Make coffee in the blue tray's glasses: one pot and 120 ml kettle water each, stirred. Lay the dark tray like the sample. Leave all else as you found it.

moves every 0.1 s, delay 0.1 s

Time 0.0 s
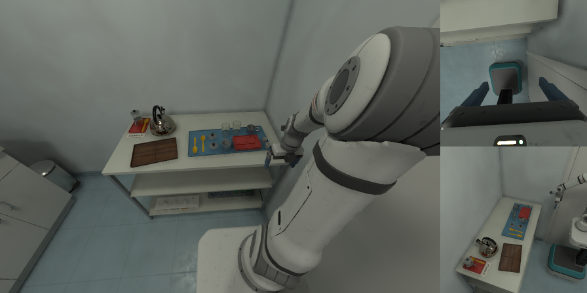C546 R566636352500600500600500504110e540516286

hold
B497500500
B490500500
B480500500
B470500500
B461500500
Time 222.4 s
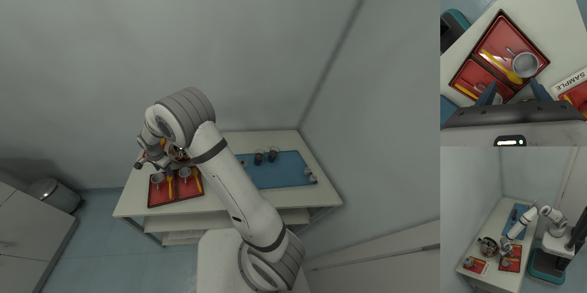C546 R429661362499600500412500548072e483541314

R555498513500502499500
R555498513500502500500
R554497513
R554497514500501500500
R554497514500502499500
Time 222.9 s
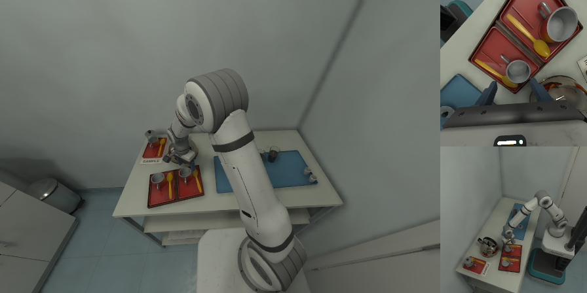C546 R458659369499600500414499551072e498534316

R554497514500502499500
R554497513500502499500
R555498513
R555498513500502500500
R554497514
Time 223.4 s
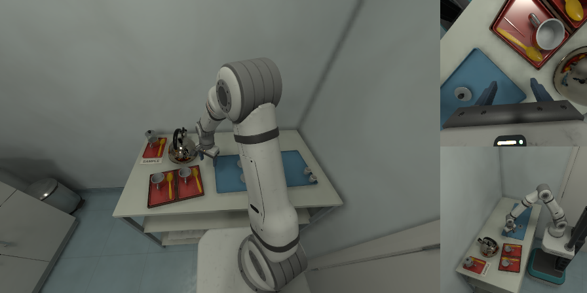C546 R486658376500600500416500554072e512530318

R554497514500502499500
R554498513
R554498513501502499500
R555497514
R555497514500502500500
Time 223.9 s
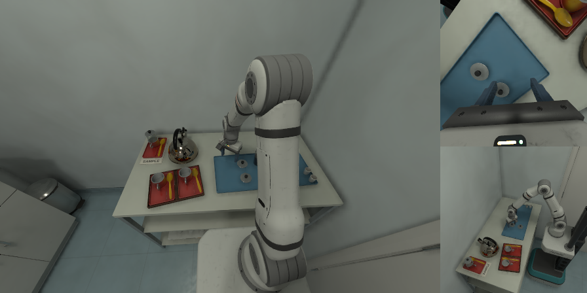C546 R512657382500600499417500556072e525529320

R554497514
R554497514500502499500
R554497513
R554497513500502499500
R554497514
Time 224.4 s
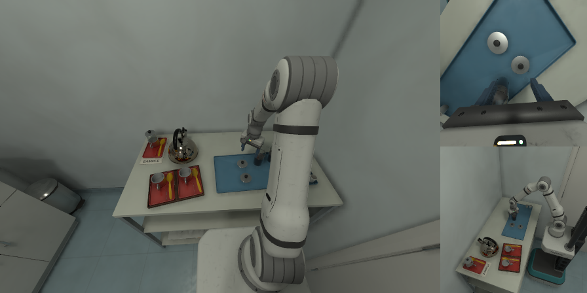C546 R543655390500600500419500559072e538531323

R554498514500502500500
R553497514
R549498512
R542498510500501499500
R529499507
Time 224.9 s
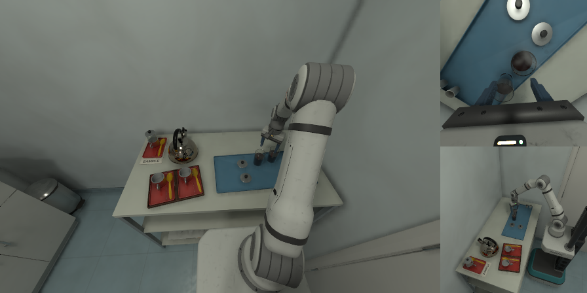C546 R571654397499600500421500561072e550535327

R517498505501501499500
R508499502
hold
R500500500
hold
